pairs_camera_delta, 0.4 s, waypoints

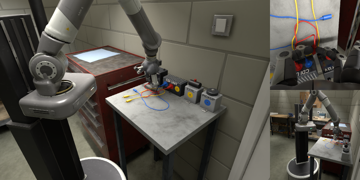R 95 -39 1009, 5 75 66, -34 -61 72, 5, tips 0 -17 157, 30 125 157, 0 11 159, -30 126 156. Base. Camera 1356, -5 -88 -47

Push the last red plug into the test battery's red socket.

position x=+0 y=-21 z=+63 rotation rx=+0.9 ry=-16.6 rz=-7.8 grip=-5 thumb thumb_x=+0 thumb_y=+17 thumb_z=-11 index index_x=+0 index_y=+0 index_z=-1 middle middle_x=+0 middle_y=-27 middle_z=-19 ring ring_x=+0 ring_y=+0 ring_z=+0 | base forward=+0 left=+0 turn_left=+0.0
